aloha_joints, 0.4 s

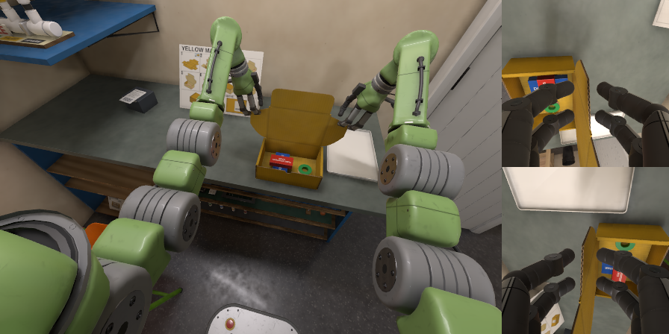R joints 3 64 27 24 63 -129 -132, 744 -156 1024, 20 28 -94, -98 0 -20, 23, tips 18 -19 147, 18 20 147, -18 20 147, -18 -20 147. L joints 3 63 22 34 68 -135 -126, 740 161 1023, 20 -28 -94, 98 3 20, 24, tips 18 20 146, 18 -20 147, -18 -20 147, -18 20 147. Torso joints 618. Base. Head 14 50. Camera 110 18 1461, 62 15 -77, 24 -97 0
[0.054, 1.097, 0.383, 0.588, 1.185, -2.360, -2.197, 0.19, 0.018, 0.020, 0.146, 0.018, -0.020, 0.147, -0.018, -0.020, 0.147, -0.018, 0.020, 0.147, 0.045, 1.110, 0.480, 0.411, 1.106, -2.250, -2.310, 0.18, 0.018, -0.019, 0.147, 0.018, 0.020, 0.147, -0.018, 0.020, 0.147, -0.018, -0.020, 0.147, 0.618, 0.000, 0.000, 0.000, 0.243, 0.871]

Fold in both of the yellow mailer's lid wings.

[0.044, 1.085, 0.339, 0.612, 1.137, -2.296, -2.242, 0.08, 0.018, 0.013, 0.145, 0.018, -0.012, 0.145, -0.018, -0.012, 0.145, -0.018, 0.010, 0.145, 0.034, 1.095, 0.437, 0.439, 1.065, -2.193, -2.345, 0.06, 0.018, -0.009, 0.145, 0.018, 0.010, 0.145, -0.018, 0.010, 0.145, -0.018, -0.010, 0.145, 0.618, 0.000, 0.000, 0.000, 0.241, 0.870]
